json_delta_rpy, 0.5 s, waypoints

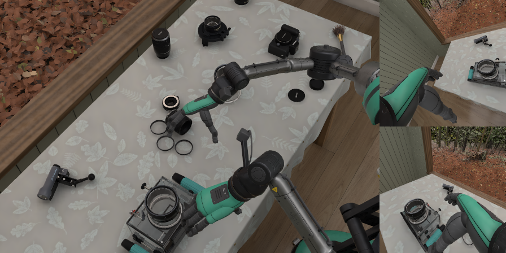R 578 -310 292, 22 52 -83, 94 -34 3, 96, tips 15 -21 118, 21 114 119, 4 115 120, -13 115 117, -28 112 96. L 584 16 444, 0 0 -100, -100 0 0, 96, tips 15 12 123, 21 -106 124, 4 -106 125, -13 -107 122, -28 -104 102. Camera 674 493 1446, -7 -59 -81, -98 18 -5

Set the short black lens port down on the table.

{"right": {"position": {"x": 96.3, "y": 83.1, "z": -73.0}, "rotation": {"roll": 17.6, "pitch": -3.0, "yaw": -10.8}, "thumb": {"thumb_x": 0.0, "thumb_y": 0.0, "thumb_z": -0.4}, "index": {"index_x": -0.1, "index_y": 0.3, "index_z": -0.1}, "middle": {"middle_x": 0.0, "middle_y": 0.1, "middle_z": -0.4}, "ring": {"ring_x": -0.1, "ring_y": 0.0, "ring_z": 0.0}, "little": {"little_x": 0.1, "little_y": -0.3, "little_z": -0.2}}, "left": {"position": {"x": -0.4, "y": 0.3, "z": 0.1}, "rotation": {"roll": -0.1, "pitch": 0.0, "yaw": 0.0}}}
